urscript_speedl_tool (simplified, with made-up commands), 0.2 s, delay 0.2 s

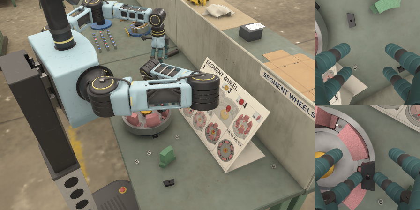R -25 774 896, 17 97 20, 76 0 -65, 58, tips 19 -40 131, 19 35 131, -19 15 130, -19 -14 131. L -35 715 1178, 0 100 0, 34 0 94, 44, tips 19 30 131, 19 -30 131, -19 -30 131, -19 31 131. Base. Camera 919, -5 65 76, 100 7 0

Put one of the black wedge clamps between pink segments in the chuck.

right: speedl(in_tool([-0.007, 0.000, 0.025, 0.00, 0.00, 0.00]), a=5)
right: rq_move(121)
right: set_thumb([0.000, 0.000, 0.000])
right: set_index([0.000, 0.000, 0.000])
right: set_middle([0.000, 0.000, 0.000])
right: set_ring([0.000, 0.000, 0.000])
left: speedl(in_tool([0.000, 0.000, 0.000, 0.00, 0.00, 0.00]), a=5)
left: rq_move(154)
left: set_thumb([0.000, 0.000, 0.000])
left: set_index([0.000, 0.000, 0.000])
left: set_middle([0.000, 0.000, 0.000])
left: set_ring([0.000, 0.000, 0.000])
set_base([0.000, 0.000, 0.00])
